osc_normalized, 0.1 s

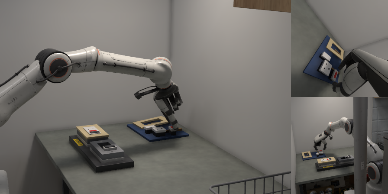R 844 290 918, 41 -4 -91, 11 99 0, 35, tips 21 28 176, 21 105 178, 9 62 106, -14 57 94, -30 56 85. Camera 165 -1480 1485, 29 93 -24, 95 -30 1

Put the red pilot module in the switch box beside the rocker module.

[0.001, 0.000, -0.025, 0.000, 0.000, 0.000, 0.49, 0.000, 0.000, 0.000, 0.000, 0.000, 0.000, 0.000, 0.000, 0.000, 0.000, 0.000, 0.000, 0.000, 0.000, 0.000]
